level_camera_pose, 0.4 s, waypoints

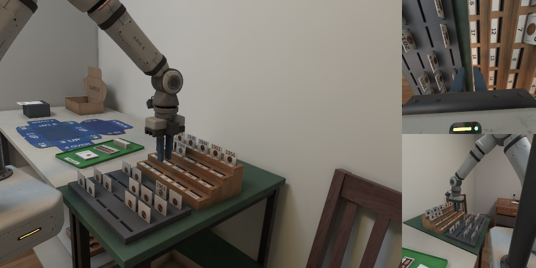R -87 306 779, 0 100 0, 73 0 69, 17. Base. Camera 1238, 2 28 96, 100 -8 0
R478576445500600500573500569017 B500500500

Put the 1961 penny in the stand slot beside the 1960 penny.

R470585418500600500571500570017
